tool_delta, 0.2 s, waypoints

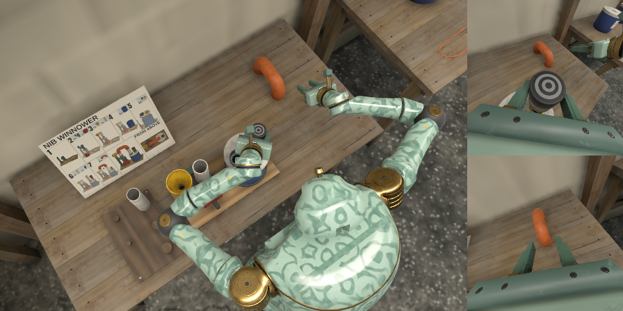R 274 1280 734, -38 62 68, 89 6 45, 41. L 85 1211 511, 19 60 77, 97 -1 -24, 55. Base. Camera 1495, 0 94 33, 100 0 0

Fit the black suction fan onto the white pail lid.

R500500500 L499498496499501500485 B500500500
